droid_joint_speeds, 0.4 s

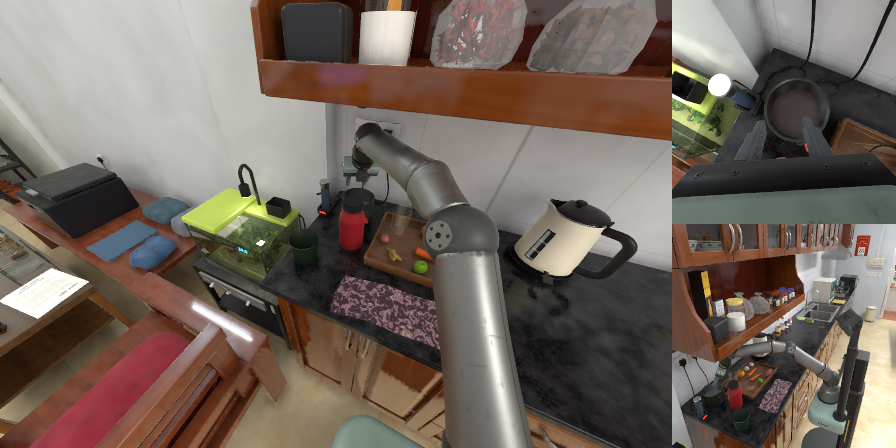R joints -21 47 31 48 -28 59 16, 677 429 189, 42 28 -86, 51 -86 -3, 48. Torso joints 417. Base. Head 26 40. Camera 9 187 588, 69 33 -64, 43 -90 0

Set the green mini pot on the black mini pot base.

done
